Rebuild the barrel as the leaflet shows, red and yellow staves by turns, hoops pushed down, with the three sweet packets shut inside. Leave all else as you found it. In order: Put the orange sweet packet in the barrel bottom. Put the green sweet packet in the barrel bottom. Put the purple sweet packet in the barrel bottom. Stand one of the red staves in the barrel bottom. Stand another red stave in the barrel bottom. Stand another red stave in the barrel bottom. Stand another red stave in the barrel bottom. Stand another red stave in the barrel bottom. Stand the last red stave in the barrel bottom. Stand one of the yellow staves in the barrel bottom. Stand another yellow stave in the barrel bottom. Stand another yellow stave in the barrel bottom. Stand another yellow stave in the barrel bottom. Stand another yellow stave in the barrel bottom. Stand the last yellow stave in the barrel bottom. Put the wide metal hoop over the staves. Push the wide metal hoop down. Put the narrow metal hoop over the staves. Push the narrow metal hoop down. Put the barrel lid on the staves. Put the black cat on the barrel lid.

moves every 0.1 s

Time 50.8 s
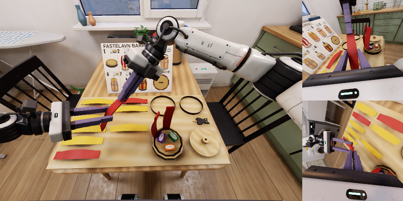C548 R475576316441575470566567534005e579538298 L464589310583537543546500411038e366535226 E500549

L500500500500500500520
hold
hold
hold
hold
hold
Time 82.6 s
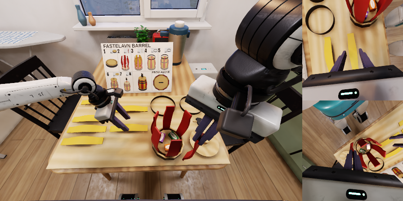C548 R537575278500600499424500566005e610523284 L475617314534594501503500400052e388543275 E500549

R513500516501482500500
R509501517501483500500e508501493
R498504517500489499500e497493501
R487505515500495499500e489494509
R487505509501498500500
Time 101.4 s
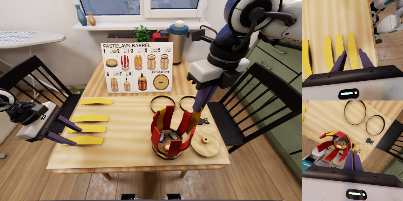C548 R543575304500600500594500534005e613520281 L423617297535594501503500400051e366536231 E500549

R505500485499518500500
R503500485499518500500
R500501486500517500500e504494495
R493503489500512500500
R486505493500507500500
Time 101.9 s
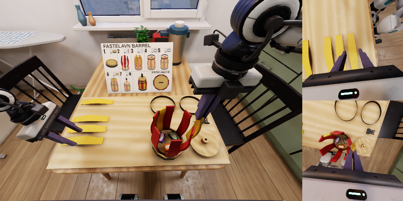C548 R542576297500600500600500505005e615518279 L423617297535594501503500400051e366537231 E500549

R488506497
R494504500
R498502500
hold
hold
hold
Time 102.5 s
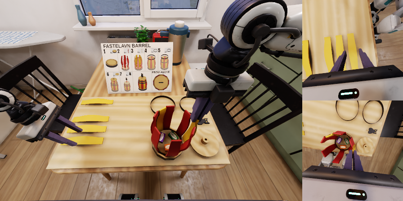C548 R539577296500600500600500504005e612518281 L423617297535594501503500400051e366537231 E500549

R495501500500501500500 L499510500
R490503499 L499521500
R492504500 L500524500
R498505500 L500521500500500501500
R501507500 L500512500
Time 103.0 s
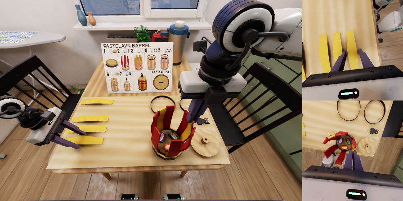C548 R536579296500600500600500503005e610519283 L423627297534594501503500400051e367539233 E500549

R500510500
R499513500
R500514500501501500500
R500509500
R500503500
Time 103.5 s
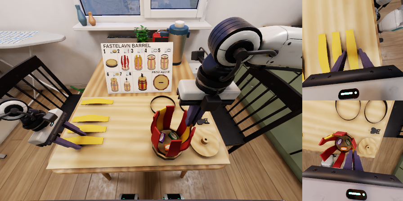C548 R536584296500600501600500502005e610521283 L423628297534594501503500400051e367539234 E500549

hold
hold
R500503500500500500519 L500500500500500500460
L500500500500500500460
L500500500500500500460
hold
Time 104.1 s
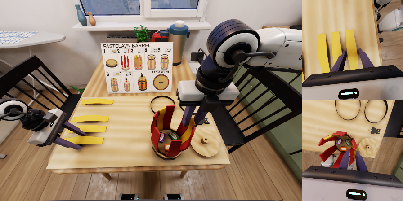C548 R536585296500600501600500502024e610522283 L423628297534594501503500400045e367539233 E500549

hold
L500500500500500500462
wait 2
R500493500 L500492500
R500480500 L500478501
R492474503499498503506 L507468502501498496500
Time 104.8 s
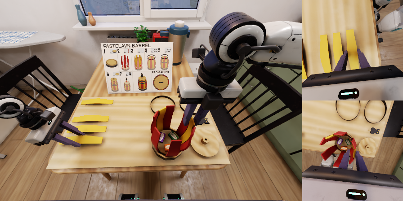C548 R536581296500600501600500502024e610520283 L423623297534594501503500400038e367538232 E500549

R478477509498495508500 L518467505502495490500
R467485513497493512500 L526471508503493485500
R462493515496492513500 L528478509504492483500
R461497517496491514500 L529481508505492483500
R460498517496491515500 L529482508504492484500
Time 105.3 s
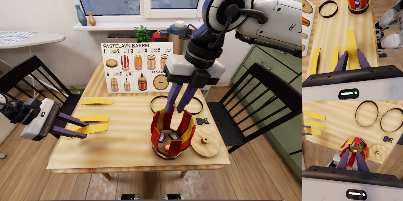C548 R519574303479598493596521515030e604522288 L436608301556582513517504402038e366535227 E500549

R461498516497492515500e486513510 L529482509504492484500
R461497516497492515500e486512509 L528482509504492483500
R461497515497492515500 L528481508504492483500
R461497516497492515500 L528480508505492483500
R461496516497492515500 L527481509505492484500
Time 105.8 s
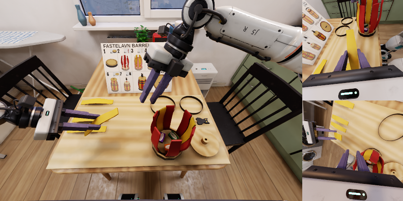C548 R497572312455587480583549527030e593530294 L452598306575559529533504406038e366534224 E500549

R461496516497492515500 L527481509504492484500
R466497514497493513500 L524482508504493485500
R474498511498495511500 L519486506503494488500
R483498506499497507500 L512491503502496492500
R493499502 L505496501
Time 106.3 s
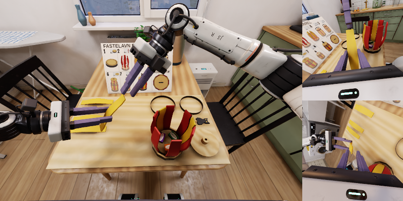C548 R481570318441575469567567533030e581537297 L463589309582538542545500411038e366535226 E500549

hold
hold
R495506498
R490511495501500500500
R489513494
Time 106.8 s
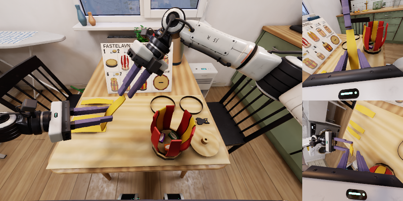C548 R478572317440575470567567534030e580538298 L464589310583538542545500411038e366536226 E500549

R491512495
R495507497
hold
hold
R500500501500500500470
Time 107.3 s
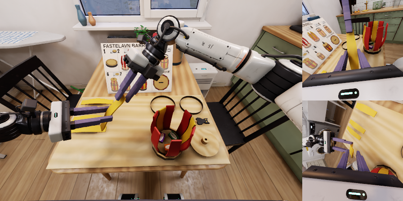C548 R476576316440575470566567534030e579540298 L464589310583538542545500411038e366536226 E500549

hold
R500500500
hold
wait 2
L500500500500500500520
hold
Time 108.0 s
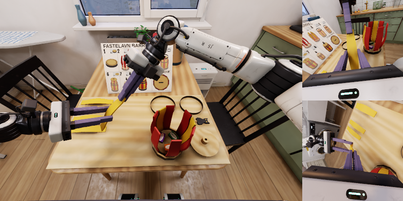C548 R476576316440575470566567534005e579540298 L464589310582538542546501411038e366536226 E500549

hold
hold
hold
hold
R501500500 L498500499499500500493
R505502502502500496500 L488498495499501502500
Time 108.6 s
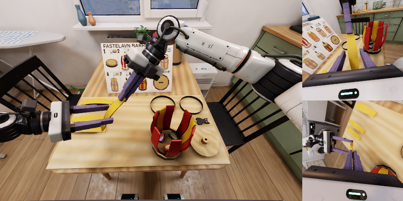C548 R476576316441575470567566534005e579540298 L463589309582538542545500411058e366535225 E500549

R509505502504499492500 L477498493499502504500
R508505491506495490500 L474505495498505508500
R507504478506490490500 L475515500497507513500
R506502468506487491500 L476520502496508516500
R506499462505485492500 L477521503496508516500
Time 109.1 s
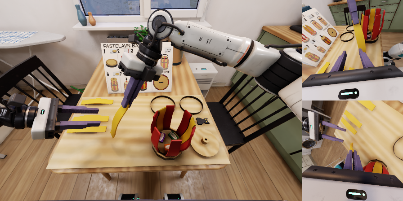C548 R480578308458586473571550550005e577533298 L450594308577555532536504407051e366533223 E500549

R509498462504484493500 L478521504496508516500
R513499465505484494500 L477521504496507516500
R516499468505484494500 L477520504496507516500
R519498470505484494500 L477520503496508516500
R521498474506484495500 L476520504496508516500e502504520
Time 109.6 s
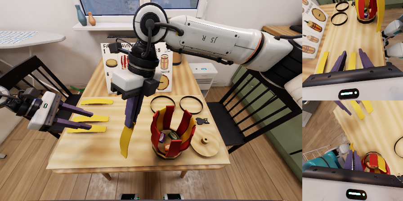C548 R488577289477593473557536574005e576528298 L437605310561578516520504402051e366537232 E500549

R524498478506484495500 L476520504496508515500
R525499482506484495500 L476519504496508516500
R525499485507484496500 L477519503496507516500
R525498488507484497500 L481514503497506513500
R524498490507485497500 L486510502498504509500
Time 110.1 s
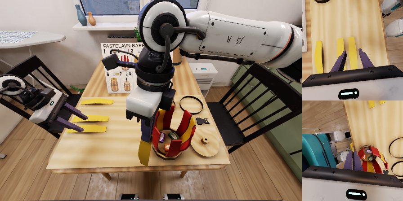C548 R501576279492598482533520592005e581523297 L425615312539592502505501400051e369540242 E500549

R521498490507485497500 L492506501499502505500
R519497491507484498500
R519498491507484498500
R520498492507484498500
R520498493506484499500
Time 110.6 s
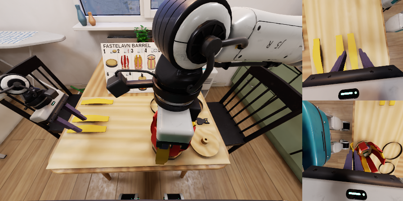C548 R513575274499600495504505600005e585520295 L422617312535594501503500400051e369540244 E500549

R521499495504483500500
R522500497503483500500
R522499499502483500500
R522499501501482499500
R522500503500482499500e524505490
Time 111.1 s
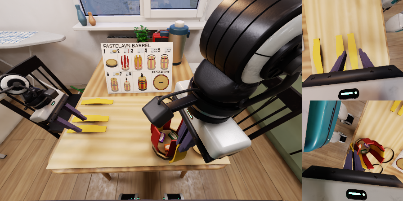C548 R525574273499600501470499595005e596522292 L423617312535594501503500400051e369540244 E500549

R522501506499483499500e524500487
R519501509500484499500e524495486
R509504513500489500500e512500492
R499506516500494500500e501506500
R496505512e497505503
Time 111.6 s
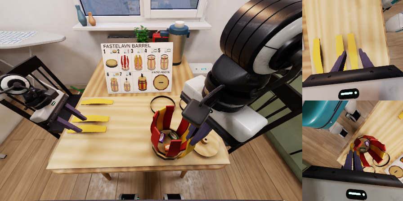C548 R532576279500600500448500585005e605524287 L422617312535594501503500400051e369540244 E500549

R497503506e497502502
R499501502501500500500e499501501
Re499499500
hold
hold
